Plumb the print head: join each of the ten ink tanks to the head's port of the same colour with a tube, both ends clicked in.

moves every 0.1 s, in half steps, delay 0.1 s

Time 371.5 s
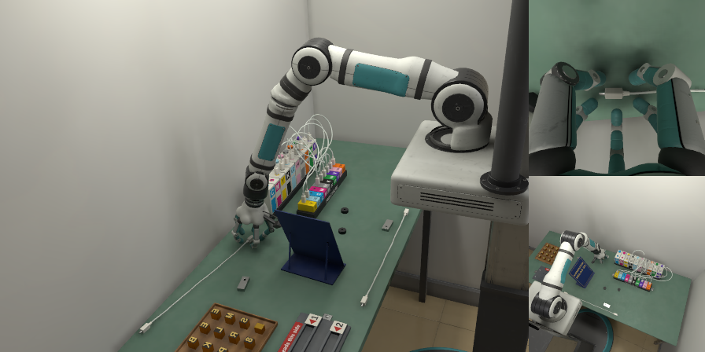C530 R463746578480597516402479502052t500462646i537489645m519527646r481526647l465489647e523597549

R504432500t500504500i497501501
R503452501t500505500i496501500
Ri496501500
Rt500502499i497501499m498497499r502497499l504501499
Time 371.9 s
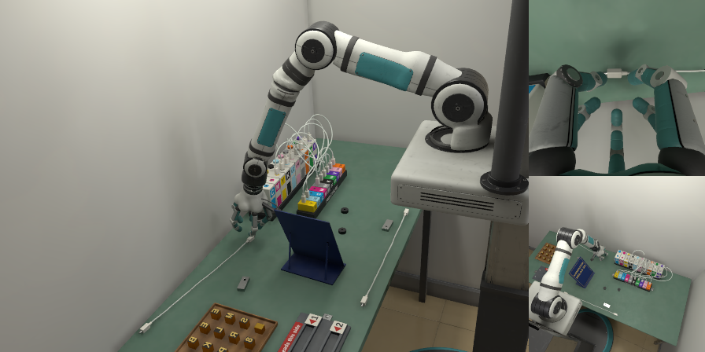C530 R463735578479597516402479502050t500466646i534489647m519526646r481526647l469490647e526588548

Rt500505498i492503497m494492497r506492497l509503497
R504496498498502501500t500501500i499500500m500499500r501499500l501501500
R504488498496514506500t500504501i497501501m499498501r501498501l502501501
R503480501493524514500t500506502i496501502m499499502r501499502l501501502
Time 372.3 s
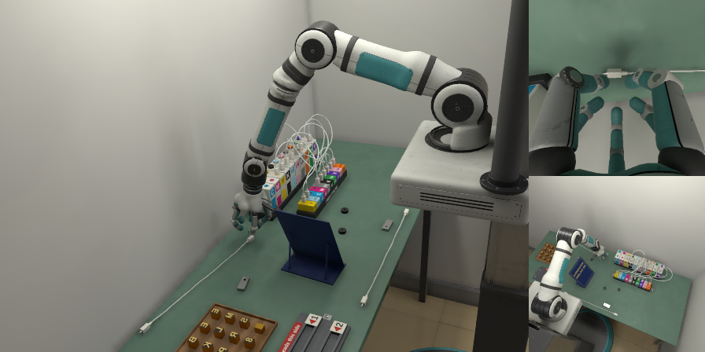C530 R463735578480597516402479503039t500470645i528491645m516522645r484521645l474491645e526587548

R503474501492528520500t500504501i492503501r502497501l503501501
R502468499492526521500t500505500i495501500m497496500r503496500l505501500
R501462497494524525500t500502499m499498499r501499499l502501499
R502460495496522529500t500505498i496501498m497495498r504495498l506502498
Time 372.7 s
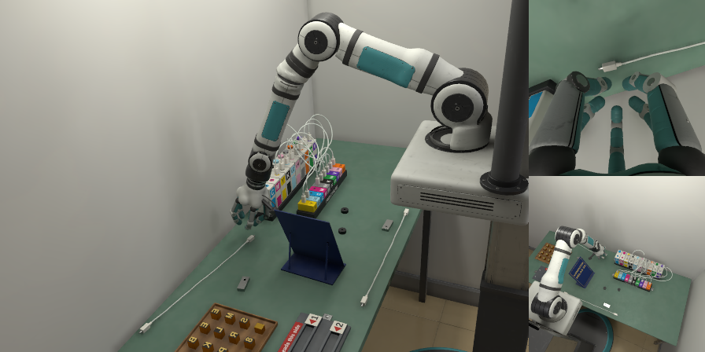C530 R463730578470594515408467523034t500475647i524492647m515521647r485520647l476492647e529582548

R501466493495522527500t500502500i499501500m499499500r501499500l502501500
R502472495493524523500t500502500i497501499m498498499r502497499l503501499
R501478497492528520500t500505498i492503497m495494497r504494497l507502497
R501482497491530518500t500500501i499500501m500500501r500500501l500500501
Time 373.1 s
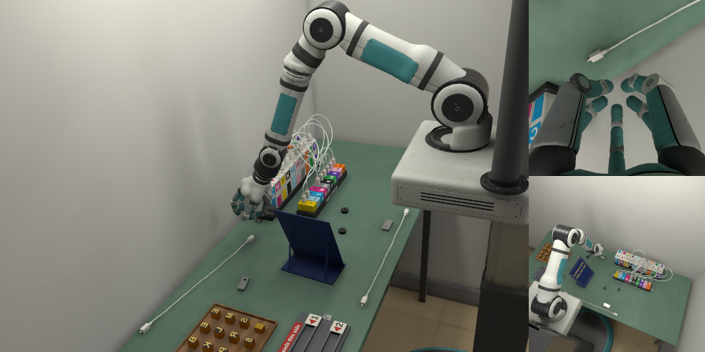C530 R462722577455587518422451540027t500478646i522493646m513518646r487517646l479493646e532576547

R501484497490530516500t500498501
R502488499489530514500l496499502
R502490499488530512500
R503490496488530512500i501500500r499501500
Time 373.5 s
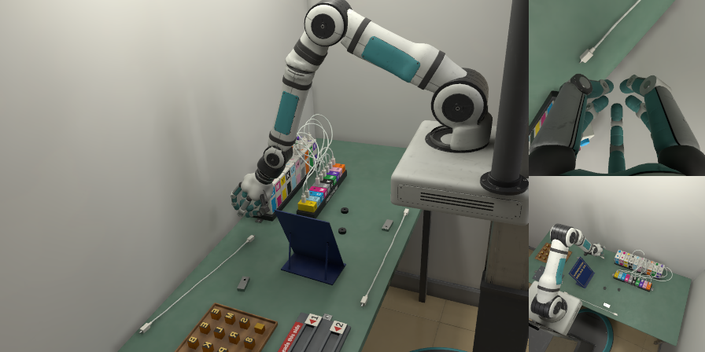C530 R462719577449583523441447560026t500478647i520493647m512517647r488517647l480494647e532574546

R501488497489530514500
R501488497489530514500
R502490499489532514500
R502490499491532513500
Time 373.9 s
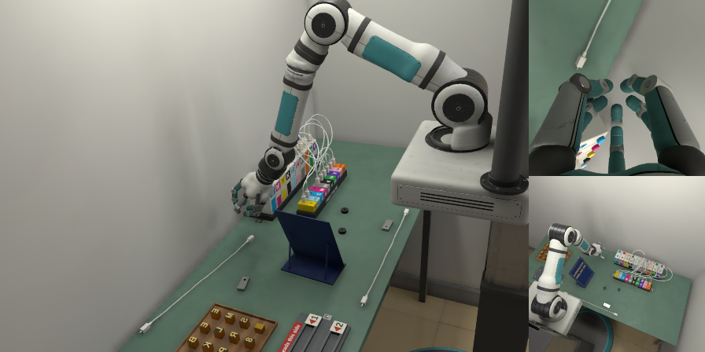C530 R461717576447580528462448577028t500478647i521493647m513518647r487518647l479493647e532573544

R501490497491530513500
R499490498489530514500
R499490498489530514500
R501490497490530516500
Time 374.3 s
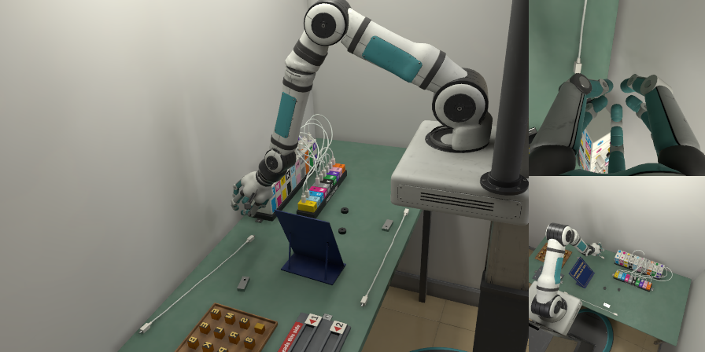C530 R461715576447577535488452587028t500478647i521493647m513518647r487518647l479493647e532572541

R501490497492530515500
R500490496492530515500
R500490496492530515500
R500490496492530515500
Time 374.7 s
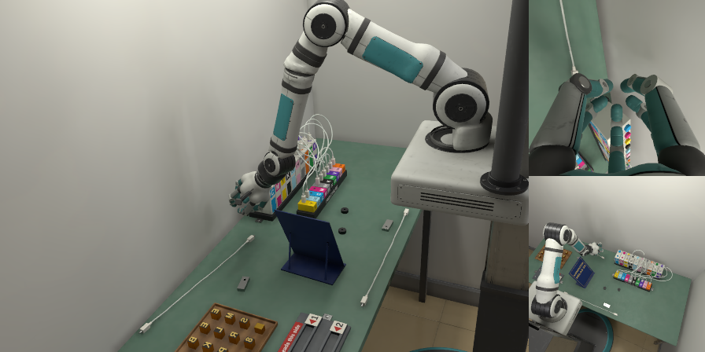C530 R460713575447574542514459590028t500478647i521493647m513518647r487518647l479493647e531572538

R500490496491530518500
R500492496491530518500
R500492496493530517500
R498490496493530517500
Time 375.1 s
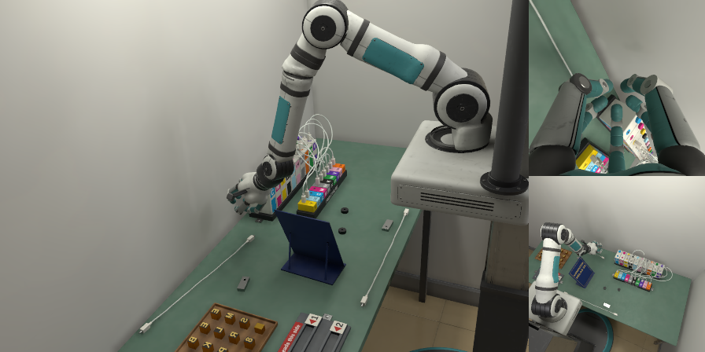C530 R460711574448570549539469586028t500478647i521493647m513518647r487518647l479493647e530572534

R497492495493530517500
R497492495493530519500
R497492495493528519500
R497494493493528519500
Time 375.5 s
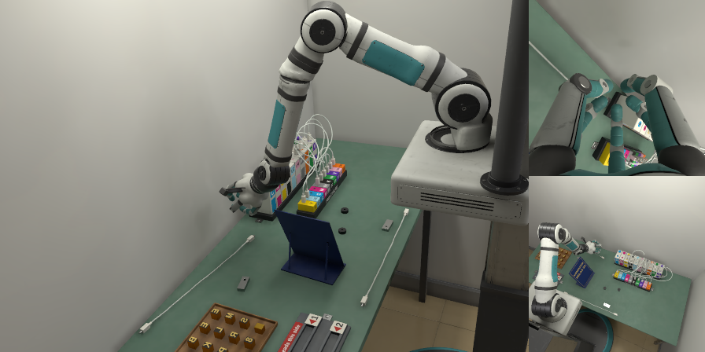C530 R459709573452567557562480576028t500478647i521493647m513518647r487518647l479493647e528573530

R497494493493530519500
R497496493493530519500
R497496493496528520500
R497496493496528520500
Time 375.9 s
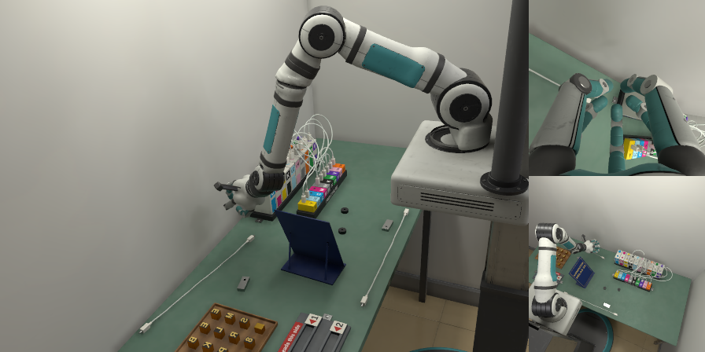C530 R458709572456563564579494560028t500478647i521493647m513518647r487518647l479493647e526575526

R497498493494528520500
R497498493494528520500
R497498493494528520500
R497500493494528520500
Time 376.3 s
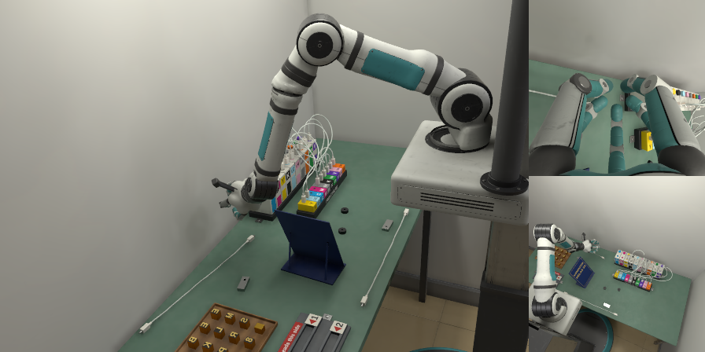C530 R457708570461559571590509542028t500478647i521493647m513518647r487518647l479493647e524578522

R494500492496528520500
R495500494496528520500
R497500493496528520500
R497500493495528522500
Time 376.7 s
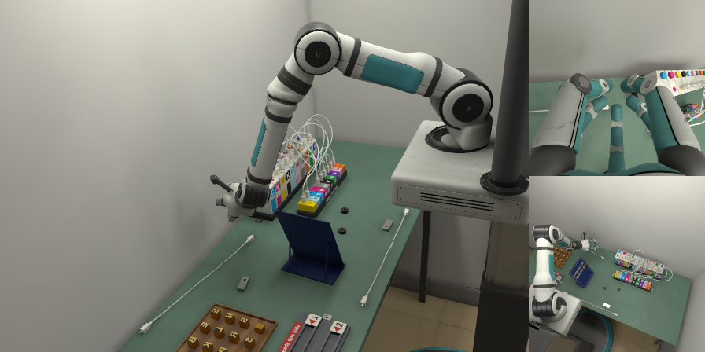C530 R455709569469557576595525521028t500478647i521493647m513518647r487518647l479493647e522582519

R497502495495528522500
R497502495496528520500
R497502493496528520500
R497504495497528521500
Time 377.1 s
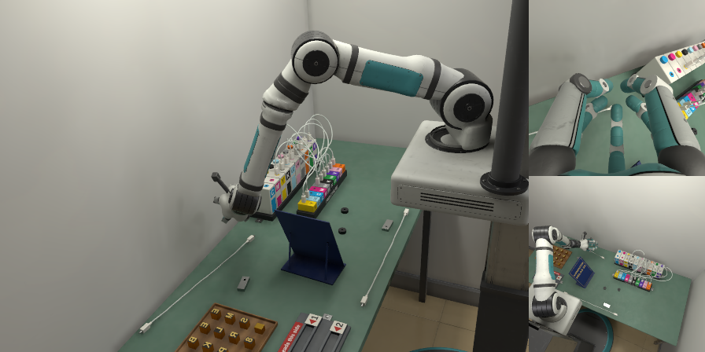C530 R454709567477555580591540499028t500478647i521493647m513518647r487518647l479493647e520586517

R496504495497528521500
R498504496494528520500
R498504496494528520500
R498504496496528520500
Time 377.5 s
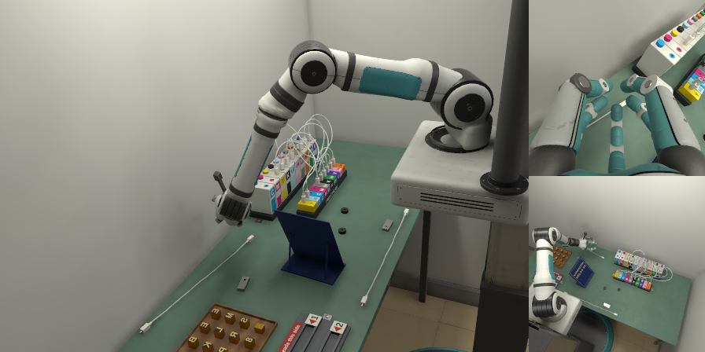C530 R453711566485554583583553481028t500478647i521493647m513518647r487518647l479493647e518591515

R498506496496528520500
R496504497496530520500
R498506496496530520500
R498504496496528520500
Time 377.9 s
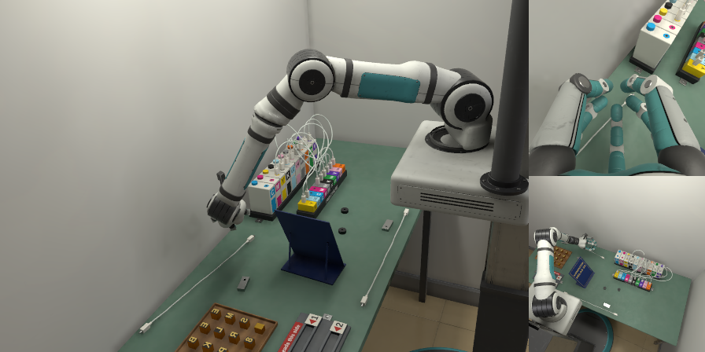C530 R452712565496556583565564460028t500478647i521493647m513518647r487518647l479493647e517596514

R499506498496528520500
R500506500496530520500
R500506500496530520500
R499506498496530520500
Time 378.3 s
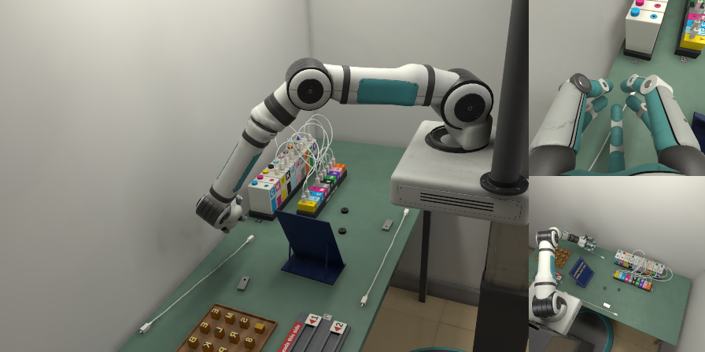C530 R452714564505558581547571447028t500478647i521493647m513518647r487518647l479493647e516601515

R500506500495530518500
R500506500495530518500
R500506500495530518500
R503508501494530516500
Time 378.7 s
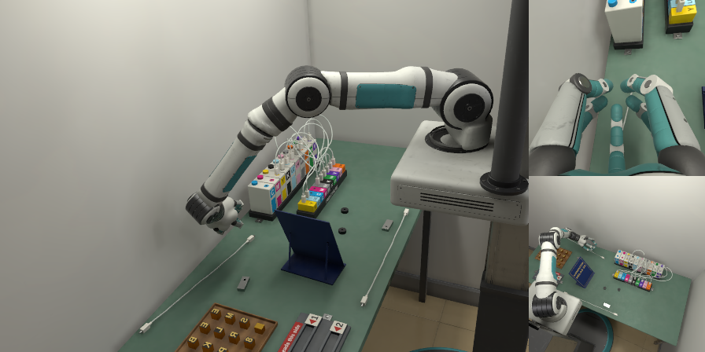C530 R451716564516563576519574435028t500478647i521493647m513518647r487518647l479493647e515606516

R501506502494530516500
R501506502496530515500
R501508502496532515500
R501508502494532516500
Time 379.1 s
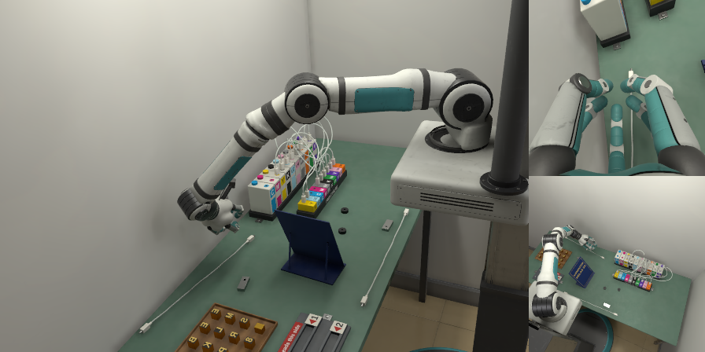C530 R451718564525568569494572431028t500478647i521493647m513518647r487518647l479493647e514611518

R501508502494530516500
R504508503495532513500
R504508503495532513500
R503512505495530513500
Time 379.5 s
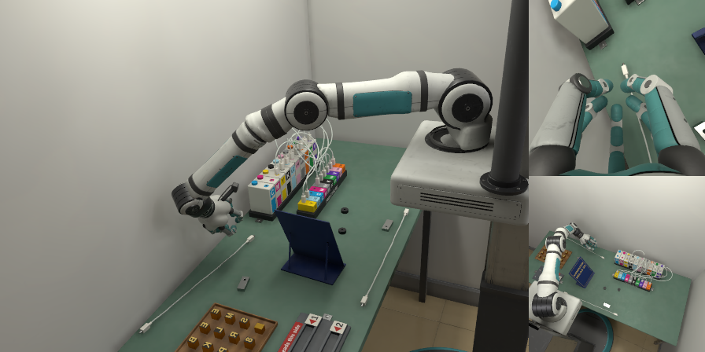C530 R451721563533573559469568433028t500478647i521493647m513518647r487518647l479493647e514616521

R506532508495518509500
R511548510497506504500
R511534508500502500500
hold
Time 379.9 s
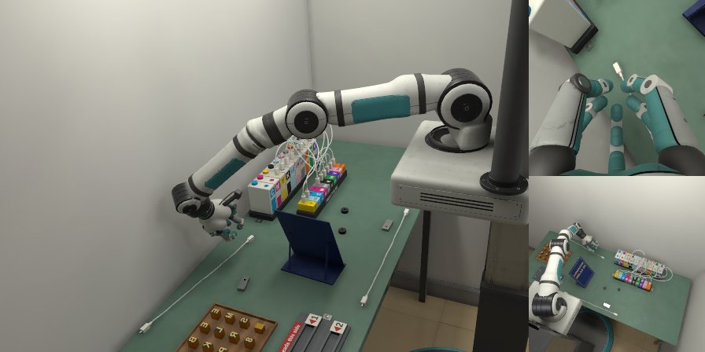C530 R452728565537577552455563437028t500478647i521493647m513518647r487518647l479493647e514623524

hold
hold
hold
R515516517500496500500
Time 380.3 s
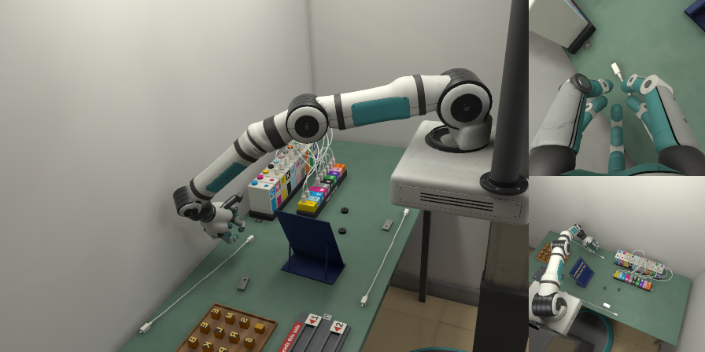C530 R452730565537577552455564437028t500478647i521493647m513518647r487518647l479493647e515625524

R527534534500492500500
R530542539500492500500
R529540537499492503500
R531540538500492500500
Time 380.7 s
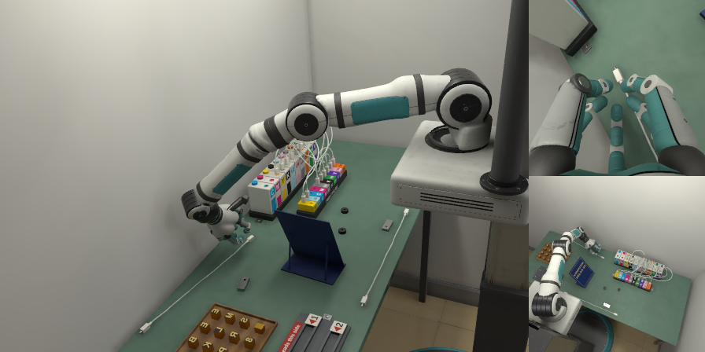C530 R456735570536577553458564436028t500478647i521493647m513518647r487518647l479493647e515625527

R528538535500492500500
R520546524
R511546510
R505540502
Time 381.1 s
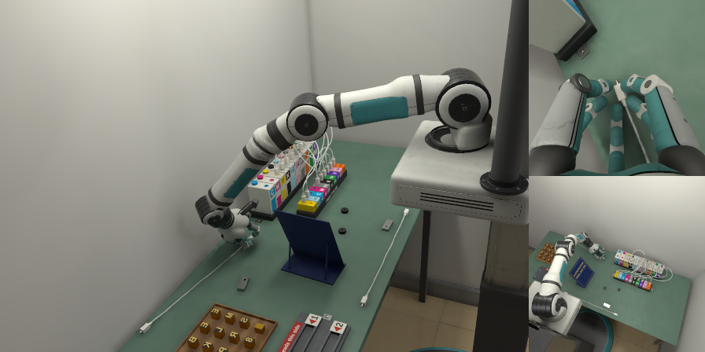C530 R461746578532577555461564433028t500478647i521493647m513518647r487518647l479493647e516628531

R508536503r499506503
R510532506m502510505r497511505
R512530507t500502500i498501500m499511505r499511506l502500500
Rt500505500i495502500m496508505r501508506l505501500
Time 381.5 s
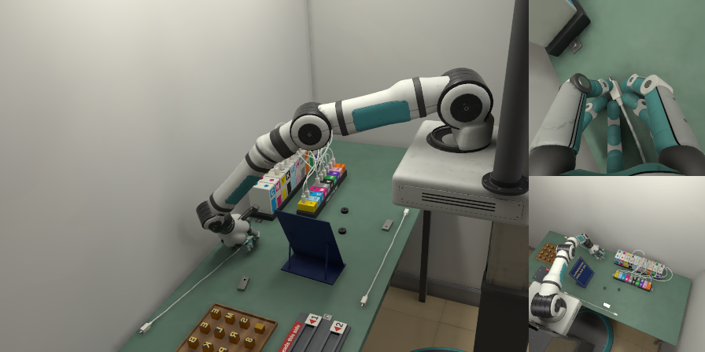C530 R460749577531578554461563433016t500478647i521493647m514505642r490506641l479493647e516634531

Rt500505500r501508506
Rt500501500i494503499m497510505r502507505l505502500
Ri493504499m499513505r498512505l506502500
Ri492504499r498512505
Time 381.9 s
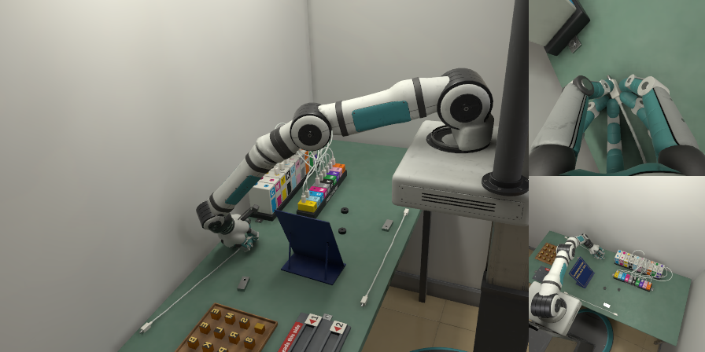C530 R460750577531578554461563433012t500479648i519492648m512502642r491503642l482493647e516634531

Ri491505498l507503499
Ri490505497l508504498
Ri490506497l509505498
Ri495505497l509505498
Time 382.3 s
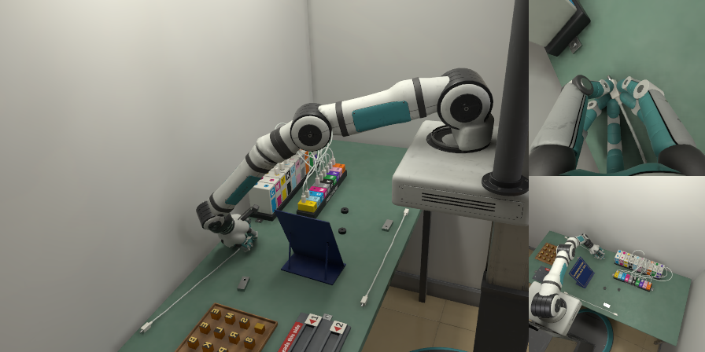C530 R460749578531578554461563433013t500479647i515492649m512503642r491504642l485493649e516634531

Rl511506500
Rl511507499
Rt500505498i489507495m496507503r501506503l509508493
Rt500510495i481509490m491501499r505500499l516510486
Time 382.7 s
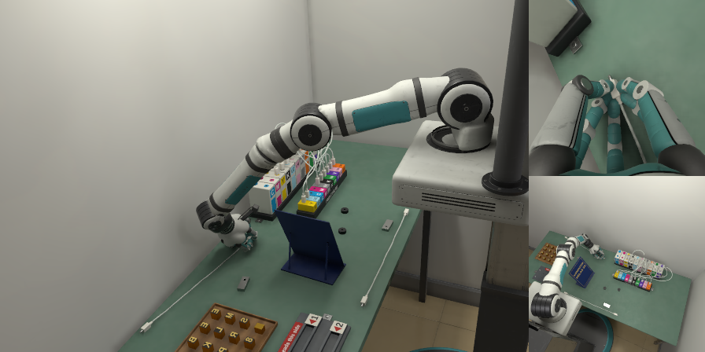C530 R460749578531578555461563433013t500480647i515492649m513504642r491504642l490492652e516634531

Rt500515492i474511483m487496494r509495494l523513479
Ri474512483m487495494r510494494
R514524507t500514493l524513482
R514512507
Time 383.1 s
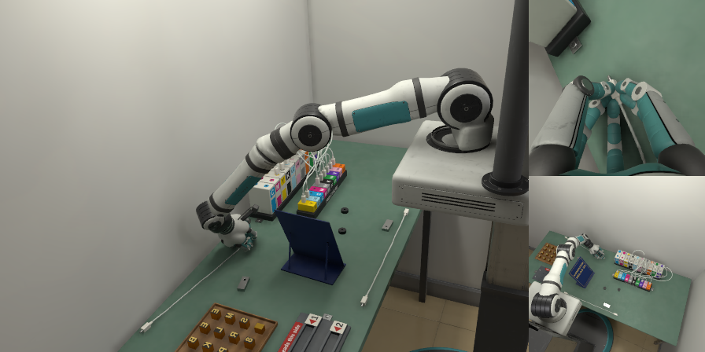C530 R460749578531578555461563433010t500482646i513492649m512503642r491504642l490492649e517634531

R514496507
R512472506
R508446503
R504428498i475509483m487492491r511491491l526509482
